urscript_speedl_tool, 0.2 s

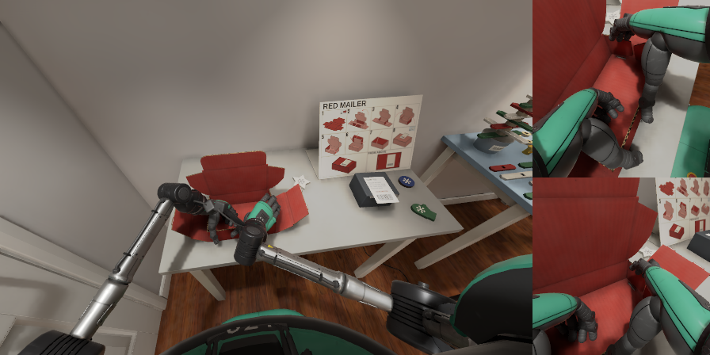R -49 552 327, -36 85 38, 64 -7 77, 96, tips 13 -36 106, 21 130 107, 4 130 108, -13 131 104, -31 125 83. L -129 578 284, 12 91 -39, -55 -26 -79, 69, tips 20 -1 124, 21 -88 126, 4 -82 124, -12 -80 120, -27 -85 109. Base. Head -8 46. Camera 607, 0 75 66, 100 -1 0

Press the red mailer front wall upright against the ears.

speedl(in_tool([-0.005, -0.004, 0.008, 0.06, -0.01, 0.08]), a=5) # right
rq_move(0) # right
set_thumb([0.000, 0.000, 0.000]) # right
set_index([0.000, 0.000, 0.000]) # right
set_middle([0.000, 0.000, 0.000]) # right
set_ring([0.000, 0.000, 0.000]) # right
set_little([0.000, 0.000, 0.000]) # right
speedl(in_tool([0.000, 0.000, 0.000, 0.00, 0.00, 0.00]), a=5) # left
rq_move(75) # left
set_thumb([0.000, 0.000, 0.000]) # left
set_index([0.000, 0.000, 0.000]) # left
set_middle([0.000, 0.000, 0.000]) # left
set_ring([0.000, 0.000, 0.000]) # left
set_little([0.000, 0.000, 0.000]) # left
set_base([0.000, 0.000, 0.00])
set_head([0.00, 0.00])
